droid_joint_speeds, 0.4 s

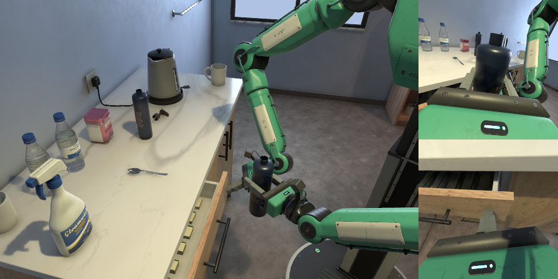R joints 8 54 -78 97 -22 -80 -46, 333 -453 67, 51 -60 -62, -73 -68 5, 0. L joints 57 -7 -123 64 -131 -39 15, 394 -310 257, -17 -99 0, -99 17 -1, 55. Torso joints 918. Camera 951 36 850, -59 -56 -58, -69 73 0

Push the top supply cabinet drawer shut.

[0.11, -0.01, 0.08, -0.32, 0.12, 0.07, 0.17, 1.00, 0.00, 0.00, 0.00, 0.01, 0.00, 0.00, 0.00, 0.55, 0.000]
